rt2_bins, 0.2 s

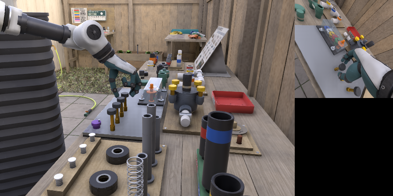R 348 -452 80, 0 0 -100, 100 -6 0, 36, tips 15 21 124, 23 73 125, 7 73 125, -10 40 66, -21 39 60. Base. Camera 127 -1180 326, 36 87 -33, 92 -39 0

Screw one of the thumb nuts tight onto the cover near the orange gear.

0 128 128 128 128 128 128 175 128 131 128 128 124 128 128 124 128 128 128 128 128 128 128 128 128 128
